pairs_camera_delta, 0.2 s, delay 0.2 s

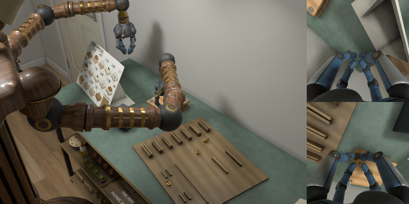R 79 29 1804, 5 80 60, -26 -57 78, 36, tips 0 -27 179, 21 0 177, 0 29 180, -21 0 177. L -155 -304 2004, 5 80 60, -70 45 -55, 16, tips 0 18 179, 18 0 179, 0 -18 178, -18 0 179. Base. Camera 1193, -5 -80 -60

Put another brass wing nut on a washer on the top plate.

R: position x=+0 y=+0 z=+0 grip=+5 thumb thumb_x=+0 thumb_y=-3 thumb_z=+0 index index_x=+8 index_y=+0 index_z=+2 middle middle_x=+0 middle_y=+2 middle_z=-1 ring ring_x=-8 ring_y=+0 ring_z=+2 | L: position x=+0 y=+0 z=+0 grip=+1 thumb thumb_x=+0 thumb_y=+0 thumb_z=+0 index index_x=+0 index_y=+0 index_z=+0 middle middle_x=+0 middle_y=+0 middle_z=+0 ring ring_x=+0 ring_y=+0 ring_z=+0 | base forward=+0 left=+0 turn_left=+0.0
